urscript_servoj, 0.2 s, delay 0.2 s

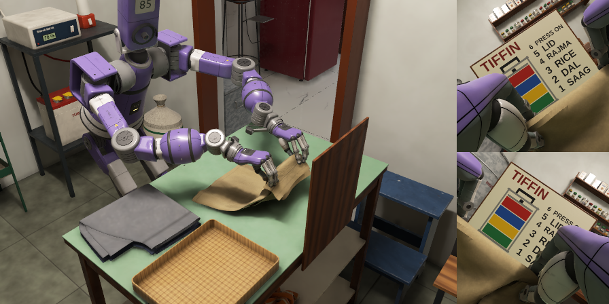R joints 99 21 -66 70 8 -38 59, 789 -58 937, 61 10 -79, 77 14 62, 6, tips 16 29 125, 21 51 126, 2 50 127, -13 48 122. L joints 115 28 -94 71 9 -32 84, 790 88 937, 61 -11 -78, -77 14 -62, 3, tips 14 -33 125, 21 -51 126, 2 -51 128, -12 -47 122. Torso joints 348. Base. Camera 1421 -995 1766, -55 63 -54, 76 65 -2
servoj([1.7353, 0.3724, -1.1520, 1.2130, 0.1413, -0.6704, 1.0331]) # right
rq_move(239) # right
set_thumb([0.016, 0.029, 0.125]) # right
set_index([0.021, 0.051, 0.126]) # right
set_middle([0.002, 0.050, 0.127]) # right
set_ring([-0.013, 0.048, 0.122]) # right
servoj([2.0037, 0.4865, -1.6455, 1.2328, 0.1593, -0.5666, 1.4698]) # left
rq_move(246) # left
set_thumb([0.014, -0.033, 0.125]) # left
set_index([0.021, -0.051, 0.126]) # left
set_middle([0.002, -0.051, 0.128]) # left
set_ring([-0.012, -0.047, 0.122]) # left
set_torso([0.348])
set_base([0.000, 0.000, 0.0000])

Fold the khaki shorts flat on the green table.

servoj([1.7390, 0.2947, -1.1677, 1.0080, 0.1605, -0.5503, 1.0047]) # right
rq_move(255) # right
set_thumb([0.020, 0.070, 0.106]) # right
set_index([0.019, 0.027, 0.114]) # right
set_middle([0.006, 0.037, 0.120]) # right
set_ring([-0.012, 0.048, 0.121]) # right
servoj([1.9786, 0.3934, -1.6888, 1.0215, 0.1784, -0.4461, 1.4813]) # left
rq_move(255) # left
set_thumb([0.020, -0.071, 0.107]) # left
set_index([0.018, -0.027, 0.114]) # left
set_middle([0.005, -0.036, 0.119]) # left
